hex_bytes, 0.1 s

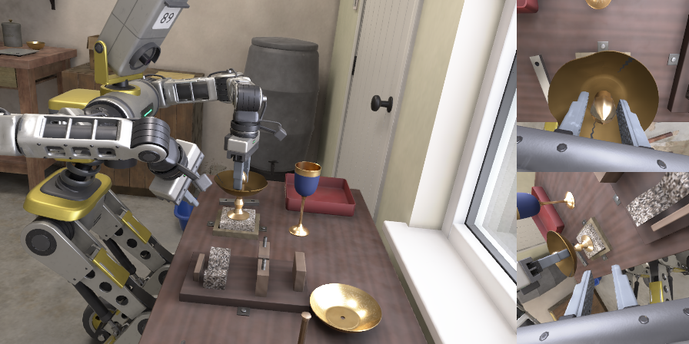R -94 382 814, 31 73 62, -33 69 -65, 26. L -6 420 992, 0 100 0, -27 0 -96, 40. Base. Camera 550, 3 37 93, 100 -9 0

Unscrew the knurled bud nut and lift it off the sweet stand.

800800800800800800C328008008007FF807AA0A33800800800
